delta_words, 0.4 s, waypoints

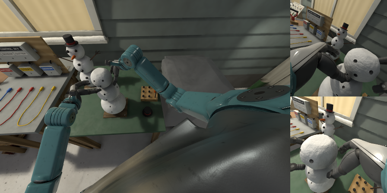R -182 385 417, -44 88 -16, -32 2 95, 84, tips 16 -3 124, 21 97 125, 4 96 125. L -287 394 356, 50 42 76, 84 -1 -55, 85, tips 15 3 124, 21 -97 125, 4 -96 125. Base. Head -33 54. Camera 701, 0 81 59, 100 0 0

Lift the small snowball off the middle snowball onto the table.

R right 0 open 1t500500500i500500500m500500500 L away 8 tipaway 0 open 1t500501500i500500500m500500500 B500500500 E501500
